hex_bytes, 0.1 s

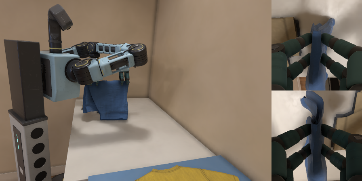R -250 241 1013, -2 100 5, -29 -5 96, 4, tips 19 -12 129, 19 9 128, -19 9 128, -19 -12 129. L -60 237 1066, 9 99 8, 26 6 -97, 7, tips 18 12 129, 19 -11 129, -19 -11 129, -19 10 129. Base. Camera 492, 2 26 97, 100 -7 0

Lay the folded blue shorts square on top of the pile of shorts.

7FF8407BB7DA80580AFFF8008008008008008008008008008008008008037BE7BB823806805FFF800800800800800800800800800800800800800800800
